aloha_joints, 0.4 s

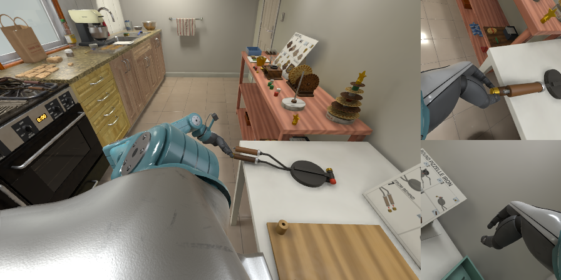R joints 51 24 -8 111 30 -80 8, 624 -240 290, 49 11 -87, 84 19 50, 12, tips 15 28 124, 15 67 126, 6 44 74. L joints -37 42 52 83 98 -60 43, 284 607 24, 57 -68 -46, -36 -71 61, 6, tips 16 -32 124, 15 -61 125, 7 -45 63. Torso joints 276. Base. Head 80 39. Camera 96 85 543, 14 77 -62, 98 -18 0
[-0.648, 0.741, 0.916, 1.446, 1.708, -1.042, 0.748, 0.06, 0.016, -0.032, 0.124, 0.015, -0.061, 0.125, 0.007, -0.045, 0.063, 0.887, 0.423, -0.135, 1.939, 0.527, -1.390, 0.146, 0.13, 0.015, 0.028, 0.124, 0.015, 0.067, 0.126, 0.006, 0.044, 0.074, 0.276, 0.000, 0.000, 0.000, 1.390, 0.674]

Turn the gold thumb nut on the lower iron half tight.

[-0.665, 0.606, 0.946, 1.596, 1.621, -0.855, 0.616, 0.00, 0.020, -0.068, 0.106, 0.023, -0.023, 0.104, 0.007, -0.045, 0.063, 0.888, 0.423, -0.135, 1.940, 0.528, -1.391, 0.146, 0.13, 0.015, 0.028, 0.125, 0.016, 0.067, 0.126, 0.006, 0.044, 0.074, 0.276, 0.000, 0.000, 0.000, 1.389, 0.675]
